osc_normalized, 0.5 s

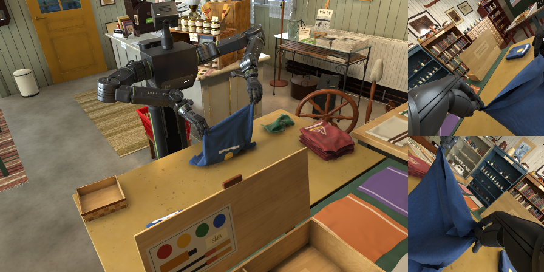R 543 -99 181, 28 8 -96, 92 28 29, 0, tips 18 60 93, 17 72 108, 5 28 99, -11 57 103, -23 58 91. L 584 152 272, 26 -13 -96, -86 42 -29, 0, tips 10 -41 103, 18 -38 104, 3 -44 106, -11 -38 102, -23 -40 92. Base. Camera 1600 -670 888, -75 41 -52, 52 85 -8

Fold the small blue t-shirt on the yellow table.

[0.222, -0.002, -0.242, 0.000, 0.000, 0.000, 1.00, 0.000, 0.000, 0.000, 0.000, 0.000, 0.000, 0.000, 0.000, 0.000, 0.000, 0.000, 0.000, 0.000, 0.000, 0.000, 0.286, 0.000, -0.264, -0.008, -0.032, -0.003, 1.00, 0.000, 0.000, 0.000, 0.000, 0.000, 0.000, 0.000, 0.000, 0.000, 0.000, 0.000, 0.000, 0.000, 0.000, 0.000, 0.000, 0.000, 0.000]
